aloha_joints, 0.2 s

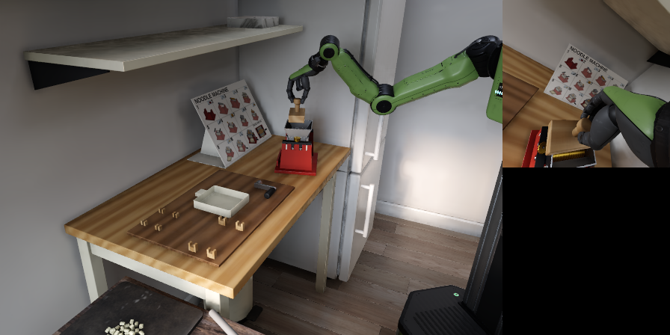R joints 49 30 86 -107 33, 606 -437 1094, 1 0 -100, 63 -78 1, 21, tips 14 30 123, 23 66 125, 5 66 124, -10 43 56. Torso joints 730. Base. Camera 1077 933 1467, -19 -89 -41, -98 21 0
[0.860, 0.526, 1.504, -1.864, 0.581, 0.22, 0.014, 0.030, 0.123, 0.023, 0.066, 0.125, 0.005, 0.066, 0.124, -0.010, 0.043, 0.056, 0.730, 0.000, 0.000, 0.000]

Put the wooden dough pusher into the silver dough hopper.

[0.863, 0.522, 1.502, -1.864, 0.580, 0.07, 0.017, 0.054, 0.115, 0.021, 0.051, 0.120, 0.006, 0.054, 0.119, -0.010, 0.043, 0.056, 0.730, 0.000, 0.000, -0.047]
